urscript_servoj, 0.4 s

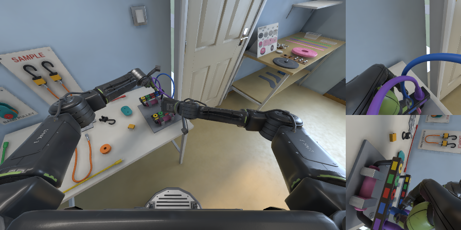R joints 69 27 -89 100 21 -41 -7, 566 18 909, 80 -8 -60, 7 100 -3, 1, tips 18 35 124, 16 57 125, 7 45 63, -10 43 56, -22 42 51. L joints 77 21 -83 55 52 -46 74, 725 116 914, 18 -36 -91, -94 -34 -4, 0, tips 16 -36 124, 16 -56 125, 7 -45 63, -10 -43 56, -22 -42 51. Torso joints 422. Base. Head 0 50. Camera 97 0 1387, 64 0 -77, 0 -100 0
servoj([1.1974, 0.4700, -1.5496, 1.7424, 0.3622, -0.7229, -0.1287]) # right
rq_move(252) # right
set_thumb([0.018, 0.035, 0.124]) # right
set_index([0.016, 0.057, 0.125]) # right
set_middle([0.007, 0.045, 0.063]) # right
set_ring([-0.010, 0.043, 0.056]) # right
set_little([-0.022, 0.042, 0.051]) # right
servoj([1.3393, 0.3584, -1.4486, 0.9578, 0.9030, -0.8045, 1.2869]) # left
rq_move(255) # left
set_thumb([0.016, -0.036, 0.124]) # left
set_index([0.016, -0.056, 0.125]) # left
set_middle([0.007, -0.045, 0.063]) # left
set_ring([-0.010, -0.043, 0.056]) # left
set_little([-0.022, -0.042, 0.051]) # left
set_torso([0.422])
set_base([0.000, 0.000, 0.0000])
set_head([0.0015, 0.8721])

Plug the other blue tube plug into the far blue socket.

servoj([1.1970, 0.4712, -1.5492, 1.7477, 0.3605, -0.7274, -0.1269]) # right
rq_move(255) # right
set_thumb([0.022, 0.067, 0.108]) # right
set_index([0.023, 0.025, 0.107]) # right
set_ring([-0.010, 0.043, 0.055]) # right
set_little([-0.021, 0.041, 0.052]) # right
servoj([1.3472, 0.3577, -1.4443, 0.9658, 0.9105, -0.8367, 1.2794]) # left
set_thumb([0.019, -0.068, 0.108]) # left
set_index([0.023, -0.023, 0.107]) # left
set_little([-0.021, -0.042, 0.051]) # left
